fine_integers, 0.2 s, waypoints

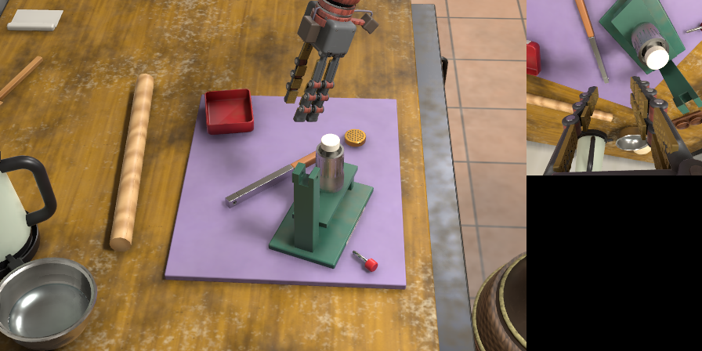R 713 312 238, 29 20 -94, -56 83 0, 48. Camera 577 1534 1224, 12 -72 -69, -99 -14 -3
71310,31171,23831,-8120,26737,1525,4820

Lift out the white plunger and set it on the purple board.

67244,33556,24125,-7536,26969,1364,4821
